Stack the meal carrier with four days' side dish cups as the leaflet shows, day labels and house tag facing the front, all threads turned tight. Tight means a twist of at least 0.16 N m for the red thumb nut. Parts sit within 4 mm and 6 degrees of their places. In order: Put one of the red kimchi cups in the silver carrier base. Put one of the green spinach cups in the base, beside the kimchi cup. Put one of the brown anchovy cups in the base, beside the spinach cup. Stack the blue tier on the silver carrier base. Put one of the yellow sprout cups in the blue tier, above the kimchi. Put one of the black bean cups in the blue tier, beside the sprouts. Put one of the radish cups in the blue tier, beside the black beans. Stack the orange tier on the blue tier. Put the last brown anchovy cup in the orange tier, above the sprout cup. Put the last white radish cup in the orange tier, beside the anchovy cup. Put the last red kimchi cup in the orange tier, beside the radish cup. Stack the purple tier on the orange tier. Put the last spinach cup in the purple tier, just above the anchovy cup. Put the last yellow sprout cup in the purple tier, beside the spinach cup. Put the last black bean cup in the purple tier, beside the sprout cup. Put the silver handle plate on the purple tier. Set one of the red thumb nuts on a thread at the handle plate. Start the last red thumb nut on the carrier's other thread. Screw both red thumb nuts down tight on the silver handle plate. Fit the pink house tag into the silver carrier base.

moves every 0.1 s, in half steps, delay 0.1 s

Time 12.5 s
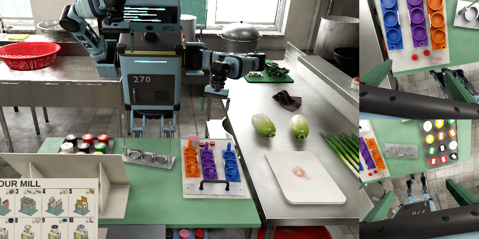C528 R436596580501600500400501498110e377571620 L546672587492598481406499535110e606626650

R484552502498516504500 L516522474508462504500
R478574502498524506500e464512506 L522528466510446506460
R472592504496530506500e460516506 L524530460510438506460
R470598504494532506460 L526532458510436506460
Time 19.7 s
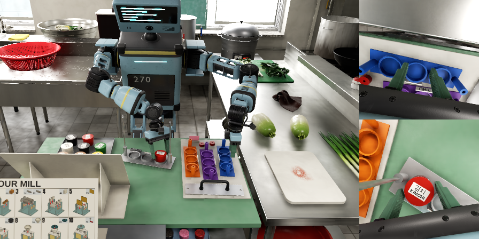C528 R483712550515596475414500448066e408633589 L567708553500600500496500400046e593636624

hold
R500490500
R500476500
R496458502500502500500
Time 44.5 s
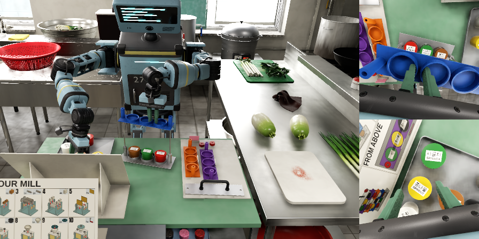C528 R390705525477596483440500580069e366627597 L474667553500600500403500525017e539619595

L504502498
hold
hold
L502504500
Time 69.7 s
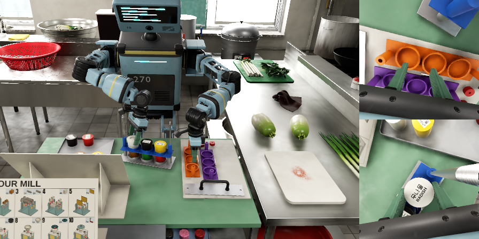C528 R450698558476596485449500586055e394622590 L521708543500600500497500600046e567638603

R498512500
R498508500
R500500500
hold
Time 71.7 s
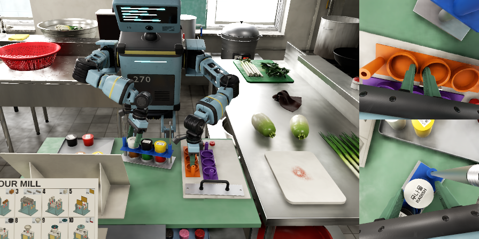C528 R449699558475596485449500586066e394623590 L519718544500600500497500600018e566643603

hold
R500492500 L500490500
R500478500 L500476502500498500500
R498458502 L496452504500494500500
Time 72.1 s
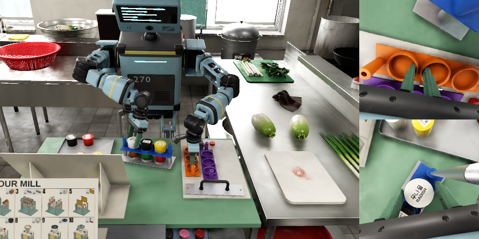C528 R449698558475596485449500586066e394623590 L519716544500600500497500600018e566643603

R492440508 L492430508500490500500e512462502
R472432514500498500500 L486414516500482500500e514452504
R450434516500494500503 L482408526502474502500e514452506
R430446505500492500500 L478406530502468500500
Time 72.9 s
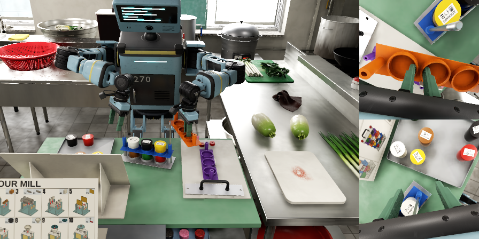C528 R427679558477596483441500580069e373611597 L512680554500600500461500592018e571626605

R410538489500488500500 L466406526502460500500e486446500
R414548485500490502500 L452412514502454500500e468450492
R418552479500494502500 L438418500500452500500e450452484
R422558471500496500500 L428436485500452500500
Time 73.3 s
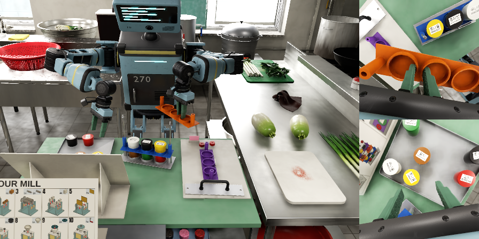C528 R408687555478596481434500575069e358615603 L504660559500600500434500575018e568615605

R428560465 L420452469500454500500
R438556462 L414472457500456500500
R448556468 L414494451500456500500
R464544476e498516500 L422512451500460500500
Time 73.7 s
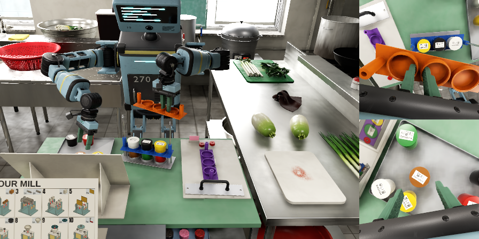C528 R393700547478596481434500575069e351623606 L486652552500600500412500548018e550609599

R478528486 L434524456498464500500
R492512492 L456524470498474500500
L474520482498484500500
L488510490498492500500
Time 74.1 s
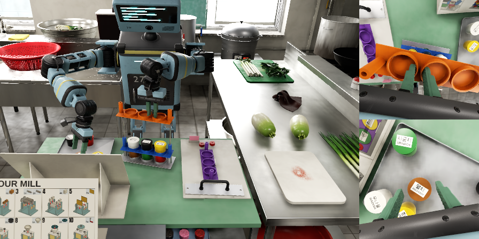C528 R389705544478596481434500575069e351626606 L473656544500600501403500526018e531611596

hold
hold
L502500506
L504502514e516492502
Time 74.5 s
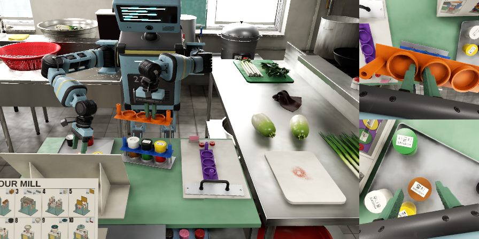C528 R389705544478596480434500575069e351626606 L472657544500600500403500524018e529612595

L506502526e528490504
L508504536e536494504
L508506538502500502500e536498504
L506508532
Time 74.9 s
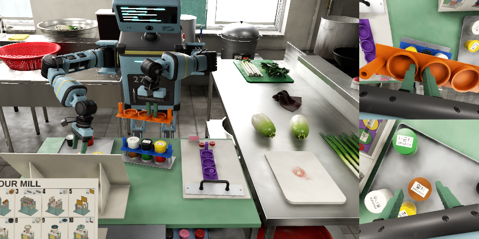C528 R389705544478596480434500575069e350626606 L474658550500600499403500524018e535610596

L502510520
L502514508
L500510502
hold
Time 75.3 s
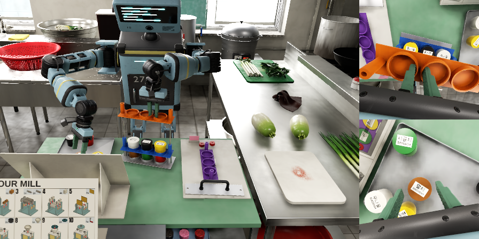C528 R389705544478596480434500575069e351626606 L475660553500600500403500524018e539611596

hold
hold
L500500500
L500506500498500500500
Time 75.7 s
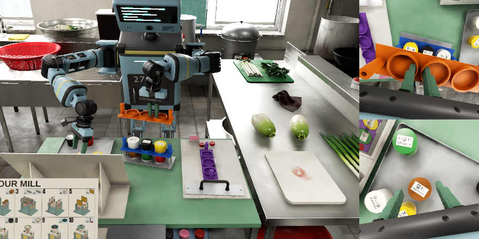C528 R389705544478596480434500575069e351626606 L474660553500600500403500524018e539611596

L500510500
L500512500
L500510500
L500510500
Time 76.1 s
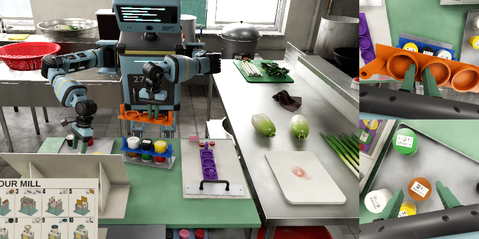C528 R389705544478596480434500575069e351626606 L474663553500600499403500524018e539612596

L500510500
L500512500
L500512500
L500512500
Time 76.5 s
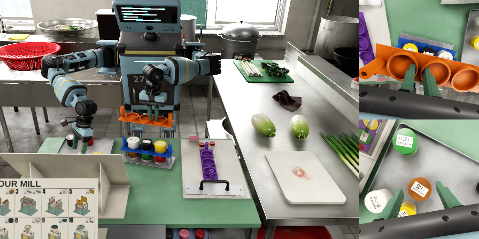C528 R389705544478596480434500575069e351626606 L474665553500600499403500524018e540614596

L500510502
L500510502
L500506500
hold
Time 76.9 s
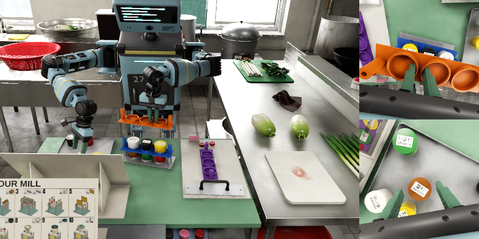C528 R389705544478596480434500575069e351626606 L474667553500600499403500524018e540615596

L500500500
hold
hold
L500506500
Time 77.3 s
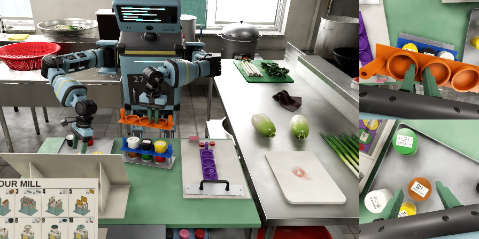C528 R389705544478596480434500575069e351626606 L474668553500600499403500524018e540615596

L500518500
L500538500
L502558500e502524496
R500506500 L500568502e502528496
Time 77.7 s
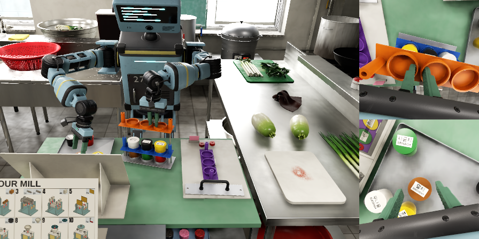C528 R389705544478596480434500575069e351626606 L474674553500600499403500524018e540617595

R500516498 L500572502e500534494
R500528500 L500564502
R500534500 L500548502500500500500
R500532500 L500530502
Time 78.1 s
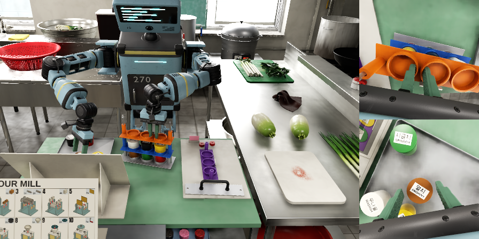C528 R389708544478596481434500575069e351627606 L474687553500600499403500524018e540624594

R500528500500500500479 L500524502500500500514
R500516500 L500514502
R500506500 L500506502
hold
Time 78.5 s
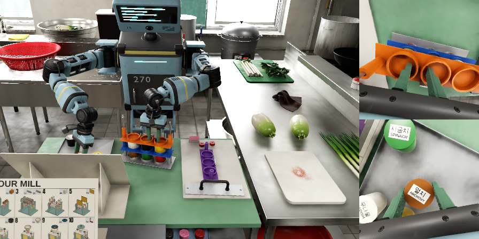C528 R389714544478596481434500575055e352630605 L474692553500600499403500524032e540627594

hold
R500492500 L500492500
R502480500500498500504 L500478500
R510456500500494500500 L506456504500504500500
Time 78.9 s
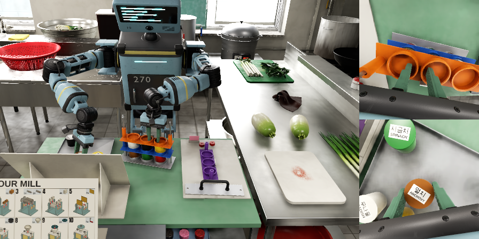C528 R389713544478596481434500575055e352630605 L474691554500600499403500524032e540627594

R520436500502490500500 L514442512500508500500
R538428500504482498500 L532444524500518500500e540464512
R554434498506472498500 L554460536502530500514e562470520
R564444498506468498500 L578484529502540500500e578488523
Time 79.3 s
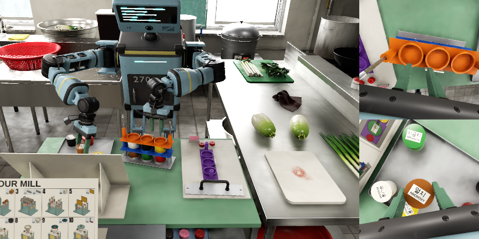C528 R395700544481596480426500567055e352625605 L479680557500600499406500534032e545621595

R568448498504466498500e526472486 L594506515500546500500e584506529
R572456497504466498500e530476484 L600526497502550500500e578520529
R574454493502466498500e534478484 L596532479500550500500e562522526
R576464497504466498500e538484482 L592544467502550500500e546528520
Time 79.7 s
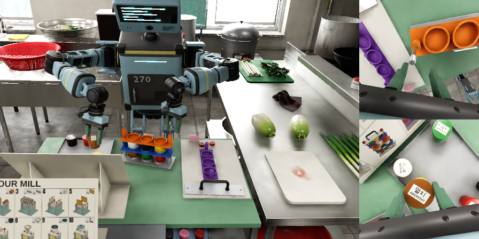C528 R410689543488597479411499546055e357619602 L499682559499600499423500564046e562621601

R578464497502466496500 L588546457500550500500e534528516
R582466497502464496500 L586548453500550500500e526526514
R584472501500464498500 L586550455500552500500
R586476505500466498500 L586548453498552500500
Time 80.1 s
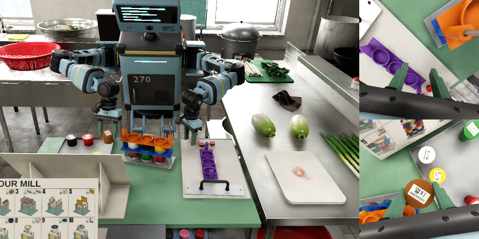C528 R427682543496598478402500521055e366616598 L518692550499600501452499588046e571627605

R586480507500466498500 L586548455498550498500
R588486509498466498500 L576548459500546498500
R590490511498466498500 L566546464500540500500
R590496513498466498500 L546540474498530500500
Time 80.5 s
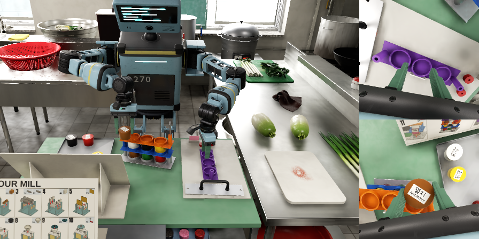C528 R446678545503597477400501495055e377615594 L535703540500600501486499599046e573634607

R592498517496464498500e556498488 L526530486498516500500
R594496517494464498500e560498490 L512516494498508500500
R592496517494466498500e558502492 L504506498
R588498515496468498500e558504494
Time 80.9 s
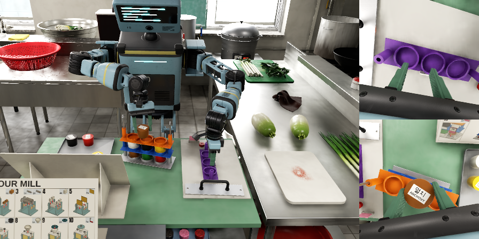C528 R466677548510597476405502469055e389615591 L541708537499600500497500600046e572638606

R582504513496468498500
R564506508496476498500
R540512504496486498500
R520510502498492500500
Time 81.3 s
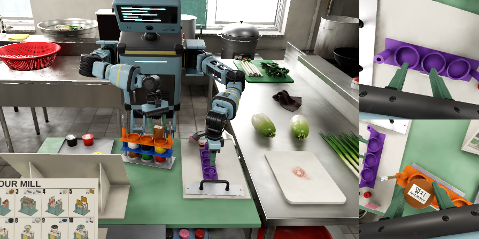C528 R482678550516596476413502450055e401617590 L541708537500600500497500600046e572638606

hold
R500500502
hold
hold
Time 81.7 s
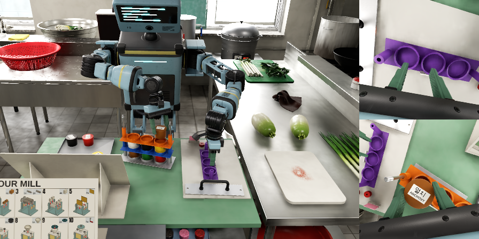C528 R483679551516596476414501448055e403618590 L541708537500600500497500600046e572638606

R500502498
R500508496
R500516496
R500520494
